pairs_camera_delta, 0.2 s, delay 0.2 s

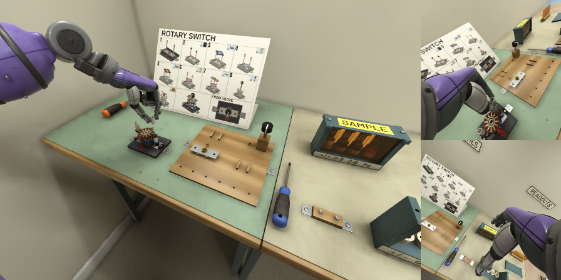R 190 -136 108, 0 74 67, 42 -61 67, 96, tips 15 -12 123, 21 106 124, 4 106 125, -13 107 122. L -161 -65 491, 12 82 56, -78 42 -46, 1, tips 16 -35 124, 16 -57 125, 6 -45 64, -10 -42 56. Base. Head 25 42. Camera 396, 0 -74 -67

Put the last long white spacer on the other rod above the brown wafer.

R: position x=+0 y=+0 z=+0 | L: position x=-8 y=+5 z=+11 rotation rx=+0.1 ry=-1.0 rz=-0.2 grip=-1 thumb thumb_x=+1 thumb_y=-9 thumb_z=-3 index index_x=+2 index_y=+9 index_z=-3 middle middle_x=+0 middle_y=+0 middle_z=+0 ring ring_x=+0 ring_y=+0 ring_z=+1 | base forward=+0 left=+0 turn_left=+0.0
